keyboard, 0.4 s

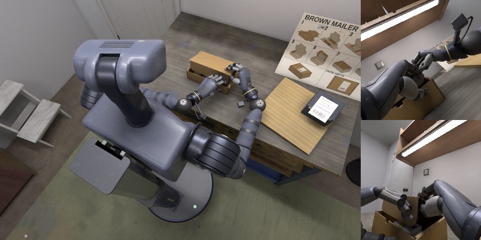R 149 791 629, -66 30 68, 17 -83 53, 1, tips 12 38 123, 23 54 124, 4 55 125, -13 56 120, -27 55 109. L 119 835 572, 66 57 48, -46 82 -33, 32, tips 15 -24 125, 21 -70 126, 4 -70 125, -12 -67 121, -27 -73 109. Base. Camera 1722, -10 90 42, 99 11 0

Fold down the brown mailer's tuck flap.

R> a4 f20 s7 i8 l5 x1 thumb 1 -1 1 middle 0 -1 -1 little 0 -1 0 L> a2 f13 s4 ring 0 -2 1
